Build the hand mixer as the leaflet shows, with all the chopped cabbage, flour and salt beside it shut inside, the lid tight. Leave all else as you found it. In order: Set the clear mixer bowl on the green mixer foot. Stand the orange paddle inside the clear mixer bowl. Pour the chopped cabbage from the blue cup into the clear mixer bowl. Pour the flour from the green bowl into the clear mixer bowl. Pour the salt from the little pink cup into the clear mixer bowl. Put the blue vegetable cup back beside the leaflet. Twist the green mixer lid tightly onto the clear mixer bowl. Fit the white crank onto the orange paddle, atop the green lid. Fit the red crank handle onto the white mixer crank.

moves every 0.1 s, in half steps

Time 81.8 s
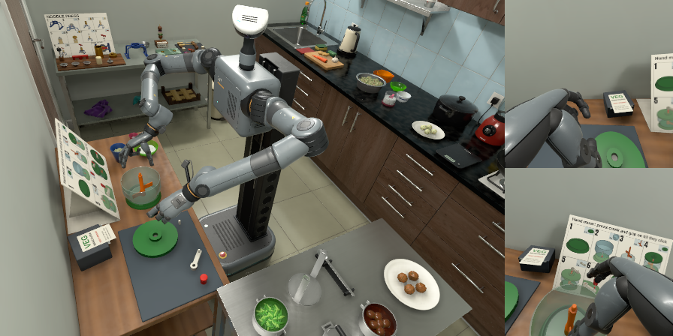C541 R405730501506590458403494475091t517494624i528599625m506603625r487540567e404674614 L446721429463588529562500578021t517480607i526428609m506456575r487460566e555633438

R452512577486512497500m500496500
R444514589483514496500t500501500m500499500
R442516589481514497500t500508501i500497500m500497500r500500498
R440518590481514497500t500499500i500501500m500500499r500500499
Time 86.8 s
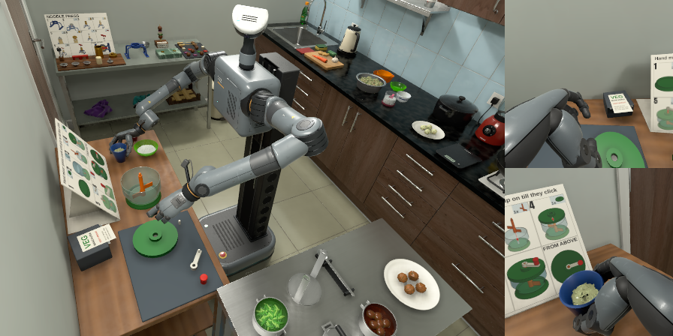C541 R365764554491564424401501513053t517511623i527582625m506579625r487540564e442696651 L446721429463588529562500578021t517480607i526428609m506456575r487460566e555633438

Rr500500497
Rm500491498
Rr500500497
hold
R500498500
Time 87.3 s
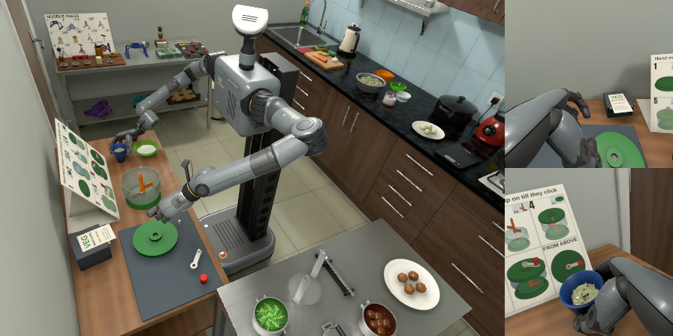C541 R365764554491564424401501513053t517511623i527581624m506579624r487540560e442696651 L446721429463588529562500578021t517480607i526428609m506456575r487460566e555633438

R500484500r500501498
R500468500e508494510
R506450498499498498500e508488514
R513434490500494496500r500501498e495468519
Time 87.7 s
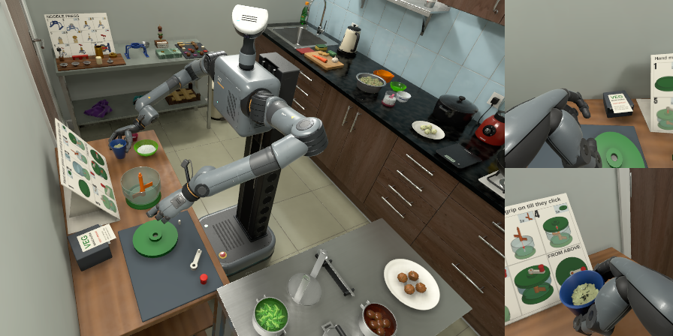C541 R366755553492564424401502512053t516511623i527581624m506579624r487541558e444695653 L446721429463588529562500578021t517480607i526428609m506456575r487460566e555633438

R527430478502488490500e473444518
R544434466505484485500e458426513
R554446458504480483500
R559454454504480483500
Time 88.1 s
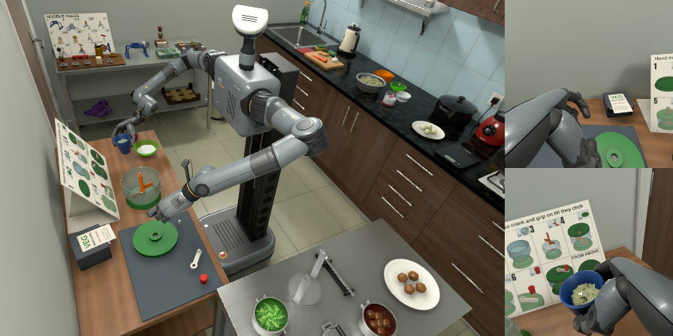C541 R377743545509567426401512499053t516511623i527581624m506579624r486542556e436681656 L446721429463588529562500578021t517480607i526428609m506456575r487460566e555633438

R562460452506480482500
R566466451506480482500
R568470450506478482500
R568474450504478483500
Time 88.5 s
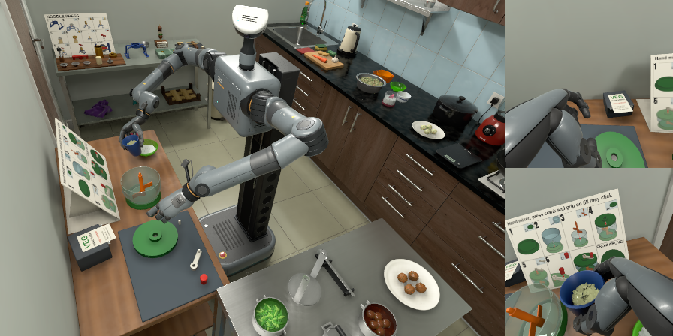C541 R392736535528567432404525485053t516511623i527581624m506579624r486542556e430675653 L446721429463588529562500578021t517480607i526428609m506456575r487460566e555633438

R568476450504480483500
R569480447506480482500
R571484446505480481500
R571490446505480481500
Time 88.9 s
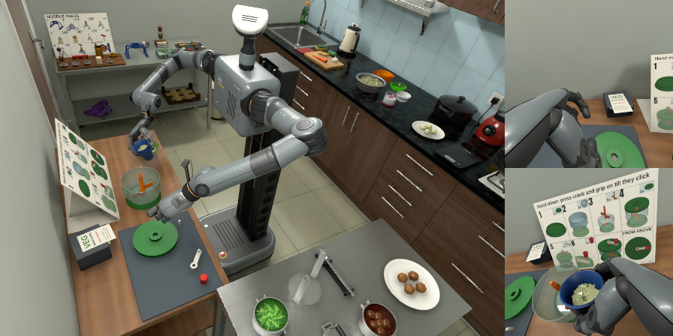C541 R408732524547564440412539473053t516511623i527581624m506579624r486542556e425679647 L446721429463588529562500578021t517480607i526428609m506456575r487460566e555633438

R570498449504480483500
R564508451505480485500
R551514461504484488500
R535514475502488490500
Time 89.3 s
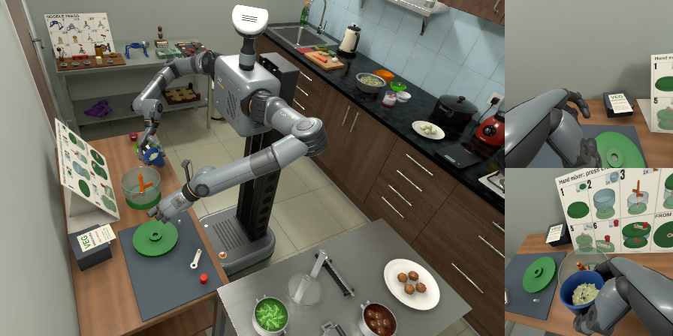C541 R421734514561561449421548463053t516511623i527581624m506579624r486542556e420688638 L446721429463588529562500578021t517480607i526428609m506456575r487460566e555633438

R519510488
R507504497501498497500
hold
hold
